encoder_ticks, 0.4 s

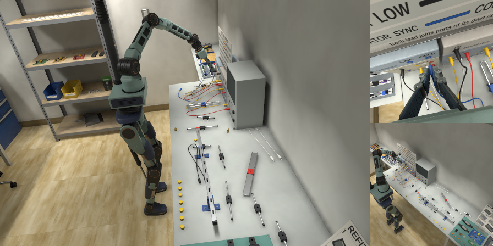R joints -62 52 -32 83 10 29 37, 596 385 188, 48 1 -88, 1 -100 0, 11. Torso joints 443. Base. Camera 342 -1589 994, -1 84 -55, 99 -6 -10
1345,2642,1684,2990,2166,2373,2468,11,443,0,0,2048

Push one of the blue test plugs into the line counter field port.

1359,2653,1686,2965,2165,2379,2463,0,443,0,0,2048
